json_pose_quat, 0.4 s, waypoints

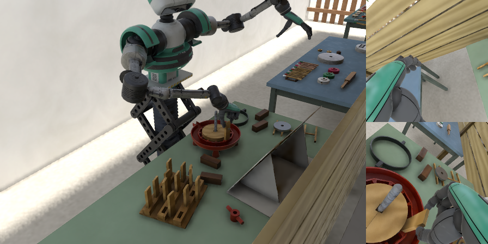R 421 -70 918, 0 3 -100, 17 98 3, 20, tips 14 23 124, 15 71 125, 6 45 63, -10 43 56, -22 42 51. L 485 457 1193, -1 0 -100, -94 -34 1, 96, tips 15 32 111, 21 -125 111, 4 -125 113, -12 -126 108, -30 -122 88. Base. Camera 1065 -1177 1695, -54 66 -52, 78 62 -3
{"right": {"position": [0.421, -0.070, 0.918], "rotation": [0.002, -0.085, -0.996, -0.015], "gripper": 0.020, "thumb": [0.014, 0.023, 0.124], "index": [0.015, 0.071, 0.125], "middle": [0.006, 0.045, 0.063], "ring": [-0.010, 0.043, 0.056], "little": [-0.022, 0.042, 0.051]}, "left": {"position": [0.485, 0.457, 1.193], "rotation": [0.003, 0.819, -0.574, -0.002], "gripper": 0.096, "thumb": [0.015, 0.032, 0.111], "index": [0.021, -0.125, 0.111], "middle": [0.004, -0.125, 0.113], "ring": [-0.012, -0.126, 0.108], "little": [-0.030, -0.122, 0.088]}, "base": [0.000, 0.000, 0.000]}

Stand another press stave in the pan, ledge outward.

{"right": {"gripper": 0.028, "thumb": [0.015, 0.016, 0.124], "index": [0.015, 0.077, 0.125], "middle": [0.006, 0.043, 0.073], "ring": [-0.010, 0.040, 0.064], "little": [-0.021, 0.040, 0.058]}, "left": {"index": [0.021, -0.125, 0.112], "middle": [0.004, -0.125, 0.112], "ring": [-0.012, -0.127, 0.109]}}
